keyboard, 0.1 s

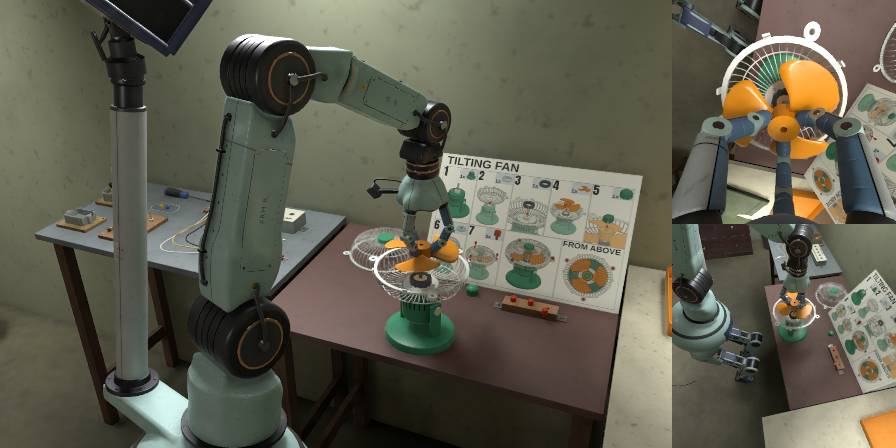R 137 586 1057, 0 100 0, 61 0 79, 30, tips 0 -24 146, 20 12 145, -20 11 145. Base. Camera 797, -2 45 89, 100 5 0

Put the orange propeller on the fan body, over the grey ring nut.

> f9 x15
